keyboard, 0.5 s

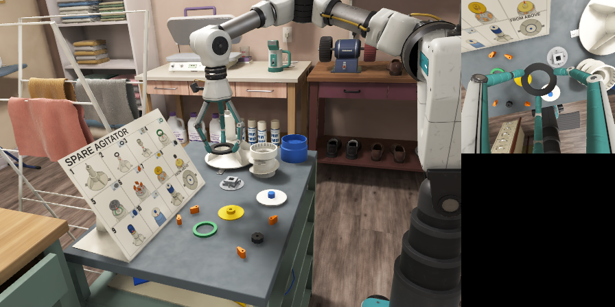R -53 411 981, 0 100 -1, 90 0 44, 70, tips 0 -39 199, 37 22 199, -36 22 200. Base. Camera 586, -3 41 91, 100 7 0

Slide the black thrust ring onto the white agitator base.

> d6 r46 w111 x15
